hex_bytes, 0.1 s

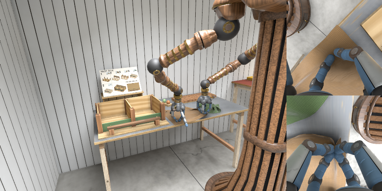R 537 645 1400, 0 100 0, -47 0 -88, 2, tips 0 -12 173, 11 0 172, 1 9 172, -9 -2 171. L 275 665 1318, 0 100 0, -96 0 -29, 4, tips 0 12 178, 146 0 157, 0 -12 178, -146 0 158. Base. Camera 683, -2 30 96, 100 7 0

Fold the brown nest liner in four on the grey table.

800800800800800800FFF800800800800800800800800800800800800800800800800800800F5F8008008008008008008008008008008008007F8801800
